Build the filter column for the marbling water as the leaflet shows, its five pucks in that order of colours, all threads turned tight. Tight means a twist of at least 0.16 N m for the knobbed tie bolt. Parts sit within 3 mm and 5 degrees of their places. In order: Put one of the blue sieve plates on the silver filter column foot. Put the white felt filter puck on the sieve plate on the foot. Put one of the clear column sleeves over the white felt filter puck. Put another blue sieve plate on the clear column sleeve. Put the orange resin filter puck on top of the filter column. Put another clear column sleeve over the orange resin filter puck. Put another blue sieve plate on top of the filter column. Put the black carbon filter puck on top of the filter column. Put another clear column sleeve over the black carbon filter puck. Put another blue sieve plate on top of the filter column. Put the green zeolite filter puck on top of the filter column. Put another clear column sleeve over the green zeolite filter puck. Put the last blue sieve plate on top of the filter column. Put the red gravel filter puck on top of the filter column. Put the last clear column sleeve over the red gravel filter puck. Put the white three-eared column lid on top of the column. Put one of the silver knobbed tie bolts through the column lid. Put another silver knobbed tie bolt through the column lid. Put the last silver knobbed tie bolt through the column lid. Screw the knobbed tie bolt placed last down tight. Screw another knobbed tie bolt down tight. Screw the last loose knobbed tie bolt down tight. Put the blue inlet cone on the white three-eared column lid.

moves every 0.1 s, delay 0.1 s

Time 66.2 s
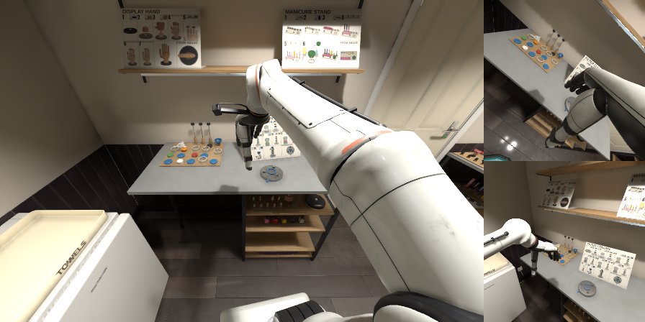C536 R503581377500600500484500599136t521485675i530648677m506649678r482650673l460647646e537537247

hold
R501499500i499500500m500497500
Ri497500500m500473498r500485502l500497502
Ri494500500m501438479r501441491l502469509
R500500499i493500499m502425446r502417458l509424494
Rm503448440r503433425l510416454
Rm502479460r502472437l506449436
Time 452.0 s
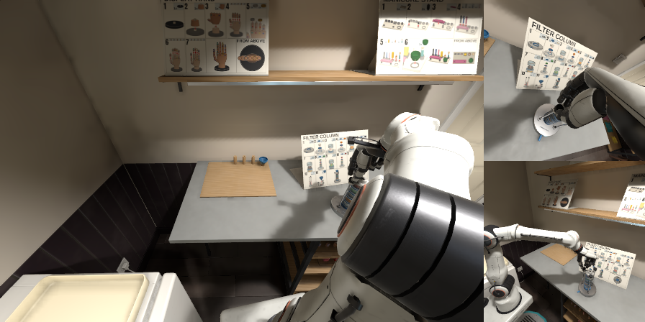C536 R618610376500600501544499590016t521547677i534585678m509585678r486557594l470555585e538536267

R499502500500520500500
R498502500500524500500
R498501500500525500500i500500501
R498501500500526499500
R498501500499526499500m500498499
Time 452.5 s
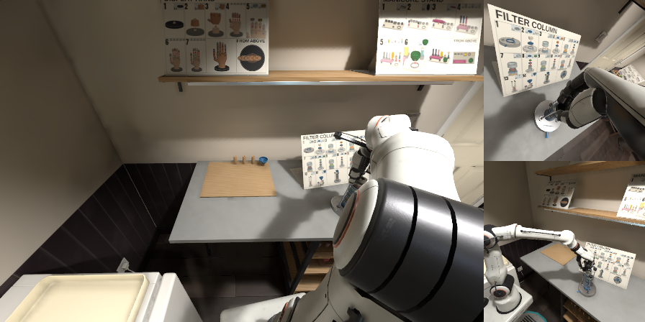C536 R617610376500600502580499561018t521547677i534586679m509587679r486557594l470555585e536536265

R498501501499530499500t501502500
R499501501499533500500i499499499
R499500501499535500500i499498499m499496499
R499501501499537500500
R499501501499537500500
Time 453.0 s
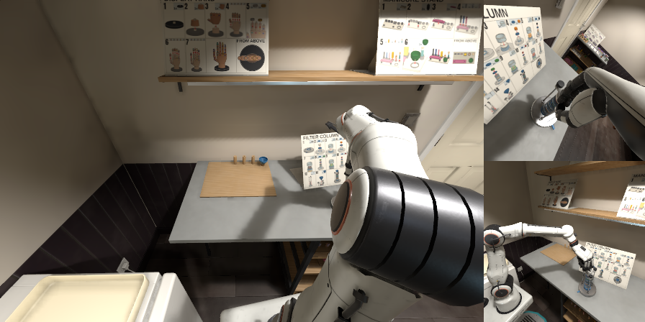C536 R617610376501600501600499508018t521547677i533586678m509587678r486557594l470555585e540537274

R499501501499538500500m500496498
R500501501498538500500t501503499i500498499m500496498
R500500501498538500500
R500500501499538501500m500496499
R500501501499538501500
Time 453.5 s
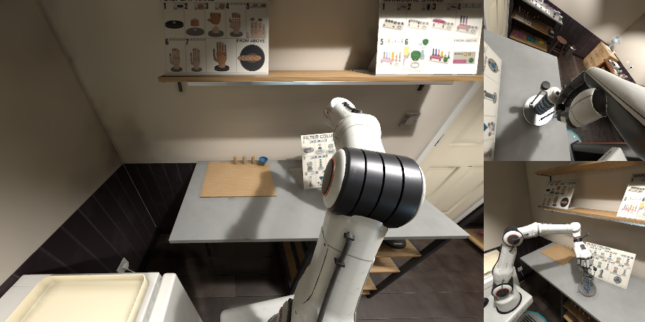C536 R618610377502600501576499435015t522548676i534584678m509585678r486557594l470555585e548544296

R500502500499536501500i500499500
R500502500499533501500m501497499
R500502501499523501500
R500502501499511501500
hold
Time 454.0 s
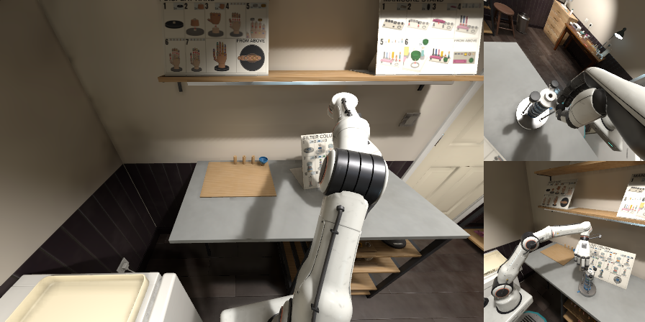C536 R618610377502600499543498410015t522549676i534584678m510586678r486557594l470555585e556554311

R499502500t500501500
Ri500501501m499496499
hold
Rt500500499i500502500m499497499
R499497500t500493500i500507500m500504499
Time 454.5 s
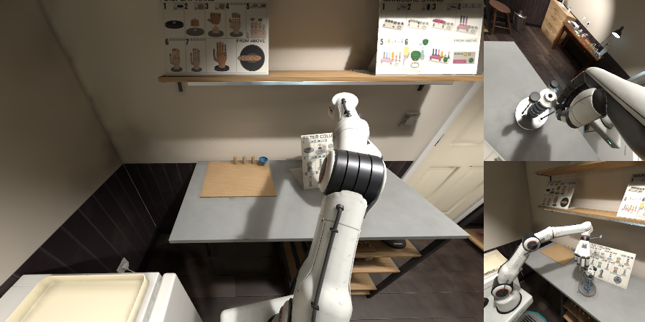C536 R618610377501600499543498410016t522548676i534585678m509585678r486557594l470555585e556555311

R499490500t500491500i500509499m500506499
R499489499500491500500i500506500m500507500
R499494498498479499500t500498500i500501500m500504501
R498498498498471498500
R497499499500466499500
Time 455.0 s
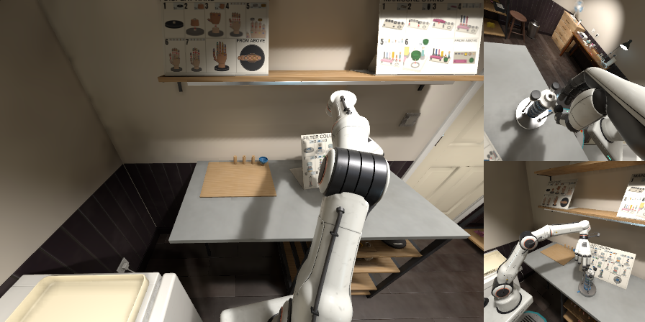C536 R618608377502600496565496424031t521540676i534593678m509593678r486557594l470555585e552550305

R497498498501463500500
R498497498501462499500
R498498498501461499500
R497498498502461500500
R498498497502461500500
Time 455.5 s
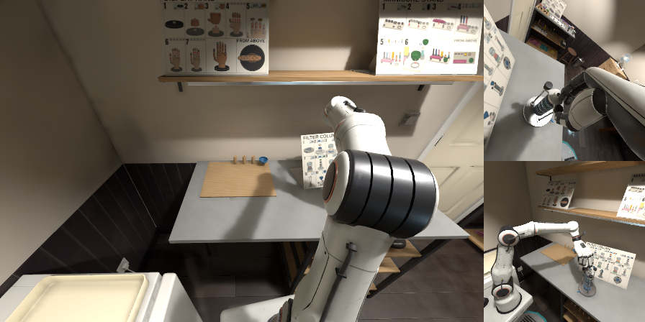C536 R617608376503600498600497494031t521541676i534592678m509593678r486557594l470555585e542539282

R499498497502460499500
R499499498502461499500
R500498498502465500500
R500498497502469500500
R501499497502471500500
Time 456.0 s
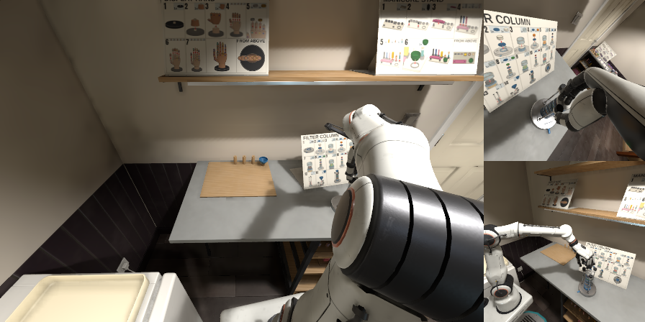C536 R617607376503600501582497557031t521541676i534592678m509593678r486557594l470555585e536536266

R501499498502473500500
R501498499502475500500
R501499498501476500500
R501499498501476501500
R501499499501476501500
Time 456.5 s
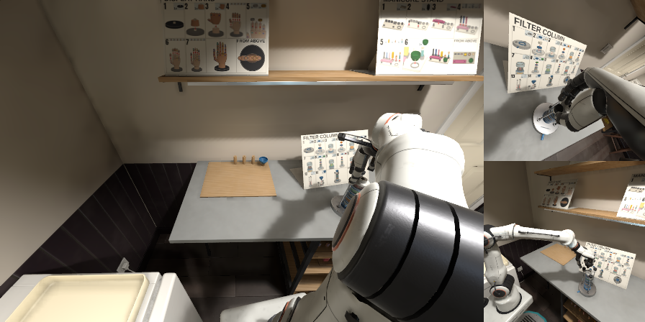C536 R617607376502600502546497589031t521541676i534592678m509593678r486557594l470555585e536536265

R501499499501476501500
R501500499501474501500
R502499500501472501500
R501500500501471501500
R501500500500467501500
